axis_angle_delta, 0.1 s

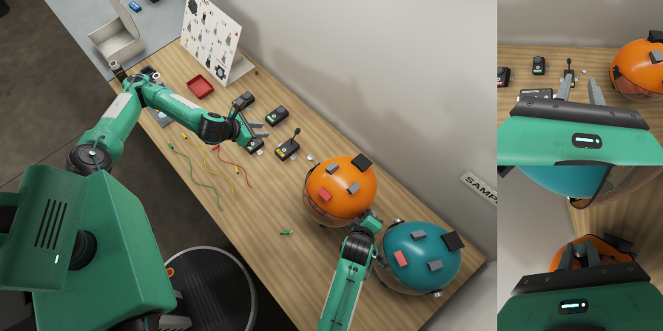R 752 -145 159, 66 40 -64, -65 -15 -75, 25. L 576 248 300, 76 0 -65, 0 -100 0, 33. Base. Camera 367 -309 1205, 11 45 -89, 89 -44 -12

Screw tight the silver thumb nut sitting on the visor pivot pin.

right position: 0.2 0.0 -0.3; rotation: -0.24 0.97 -0.02 23.1; gripper: 2.1
left position: 0.0 0.0 0.0
base: 0.0 0.0 0.0
